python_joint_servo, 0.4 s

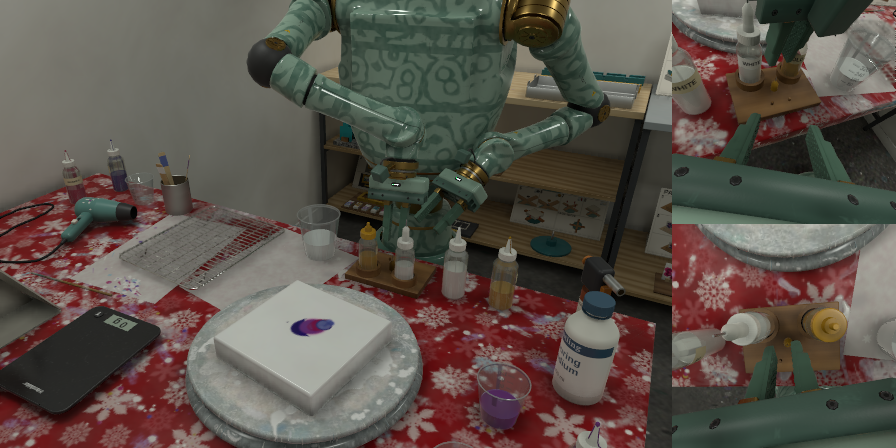R joints 85 -4 -116 99 -147 84 83, 357 73 94, 27 5 -96, 13 -99 -2, 18. L joints -39 24 -25 134 2 -35 15, 250 111 83, 70 -42 -58, -51 -86 0, 54. Torso joints 364. Base. Camera 1235 415 623, -78 -42 -47, -47 88 -2
right.servo_j([1.481, -0.064, -2.025, 1.731, -2.560, 1.457, 1.449])
right.gripper.move(0.018)
left.servo_j([-0.687, 0.418, -0.431, 2.346, 0.028, -0.612, 0.271])
left.gripper.move(0.054)
torso.move(0.364)
base.move(0.000, 0.000, 0.000)

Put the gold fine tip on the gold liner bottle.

right.servo_j([1.442, -0.071, -2.058, 1.697, -2.590, 1.421, 1.435])
